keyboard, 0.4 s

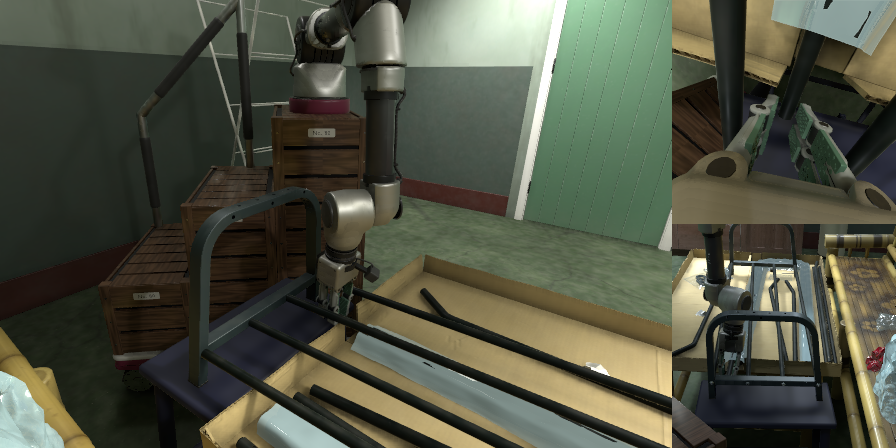R 2 475 719, -8 98 17, -61 8 -79, 27. Camera 506, 1 36 93, 100 -2 0

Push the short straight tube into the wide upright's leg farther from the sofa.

> a20 f4 w10 k2 e1 l2
